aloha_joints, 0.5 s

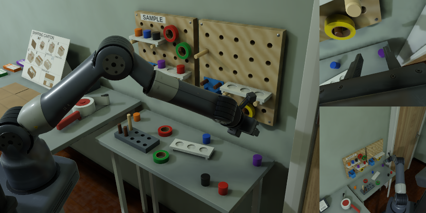R joints 77 63 55 53 39 99, 332 -663 170, 61 -38 -70, -53 -85 0, 49. Torso joints 501. Camera -618 -588 793, 85 20 -48, 19 -98 -8
[1.339, 1.096, 0.960, 0.928, 0.682, 1.735, 0.45, 0.501]

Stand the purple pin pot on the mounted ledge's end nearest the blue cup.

[1.333, 1.360, 0.739, 0.961, 0.656, 1.682, 0.45, 0.501]
